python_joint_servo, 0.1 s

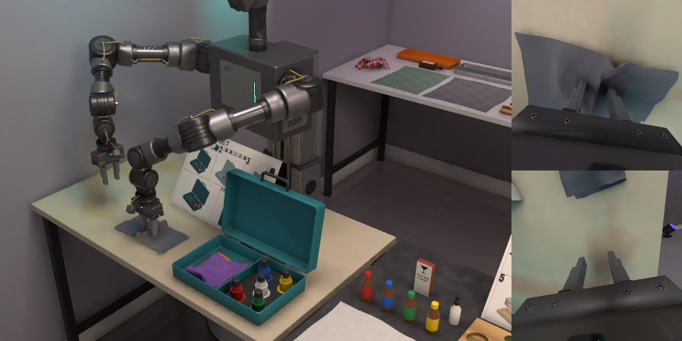R joints 101 33 -125 102 -60 4 -121, 518 -280 122, 0 0 -100, 99 12 0, 40. L joints 82 -14 -123 60 -59 8 -3, 520 -43 14, 0 0 -100, 14 -99 0, 38. Torso joints 792. Base. Camera 1457 1598 1230, -58 -67 -47, -75 66 -2
right.servo_j([1.765, 0.581, -2.187, 1.772, -1.040, 0.062, -2.107])
right.gripper.move(0.040)
left.servo_j([1.437, -0.248, -2.141, 1.052, -1.036, 0.139, -0.050])
left.gripper.move(0.038)
torso.move(0.792)
base.move(0.000, 0.000, 0.000)

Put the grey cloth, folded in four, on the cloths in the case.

right.servo_j([1.765, 0.581, -2.187, 1.770, -1.040, 0.063, -2.108])
left.servo_j([1.435, -0.249, -2.143, 1.048, -1.035, 0.140, -0.052])
left.gripper.move(0.048)
